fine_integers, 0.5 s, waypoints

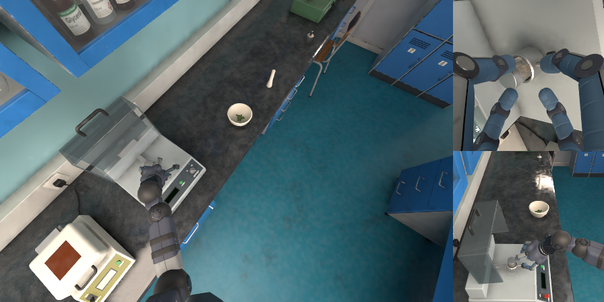R 235 409 1000, 25 53 -81, -88 -22 -41, 41, tips 0 -29 146, 28 0 146, 0 28 146, -29 0 146. Base. Camera 245 32 1774, 30 21 -93, 58 -81 0
23531,40868,100041,-20665,14421,1440,4116,0,-2899,14639,2794,-42,14626,7,2818,14617,-2888,-17,14643,0,0,0

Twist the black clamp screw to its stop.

23542,39135,97487,-20427,10625,3581,1807,0,-2051,14402,1819,-41,14363,8,1842,14355,-1884,-17,14376,-2,7,1
